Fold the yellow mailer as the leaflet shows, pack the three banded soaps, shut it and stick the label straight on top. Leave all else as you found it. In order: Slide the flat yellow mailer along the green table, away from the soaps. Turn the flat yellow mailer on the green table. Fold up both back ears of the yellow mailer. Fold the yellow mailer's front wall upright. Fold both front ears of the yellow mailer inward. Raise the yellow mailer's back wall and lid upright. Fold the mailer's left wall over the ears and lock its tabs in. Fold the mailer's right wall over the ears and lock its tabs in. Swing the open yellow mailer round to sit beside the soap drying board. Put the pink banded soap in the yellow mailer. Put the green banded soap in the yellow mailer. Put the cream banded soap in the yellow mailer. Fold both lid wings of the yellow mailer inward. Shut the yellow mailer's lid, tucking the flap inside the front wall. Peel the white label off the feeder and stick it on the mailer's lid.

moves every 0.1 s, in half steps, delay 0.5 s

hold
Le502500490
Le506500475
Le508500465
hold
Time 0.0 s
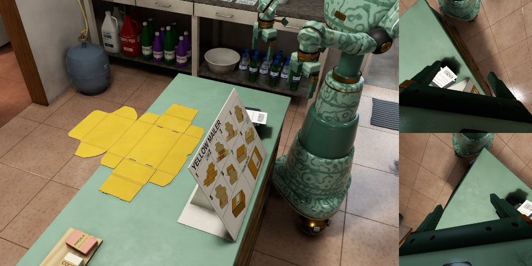C540 R570689609500600500541500409110e573605676 L595684534499600499542500409110e664644552

hold
R501498501
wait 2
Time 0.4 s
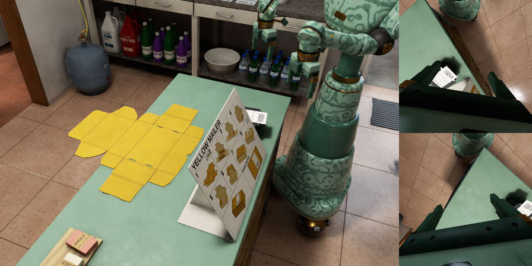C540 R570689609500600500541500409110e573605676 L594684534499600499542500409110e664644550

L501498499
B500497503
B500490509
B501482516
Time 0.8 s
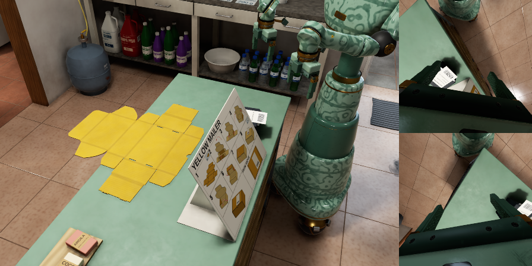C540 R570689609500600500541500409110e573605676 L595684534499600499542500409110e665644547

B501473524
B501466530
B502460536
B503456540
B503452543
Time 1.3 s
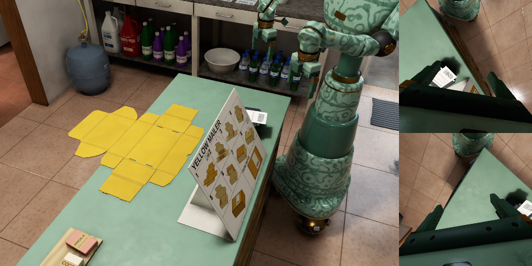C540 R569688609500600500542500409110e572605676 L595684534499600500543500410110e665644549

B503449545
B503449546
B503451544
B502453541
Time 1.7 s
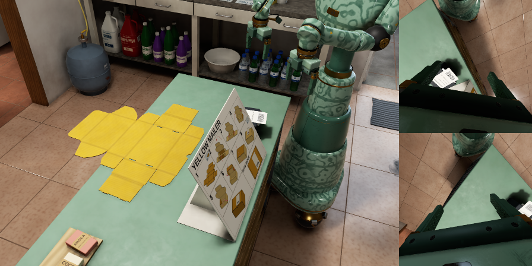C540 R563688613500600500550500413110e560605679 L595684540499600499550500413110e664644560

B502457538
B502463533
B502470527
B501478520
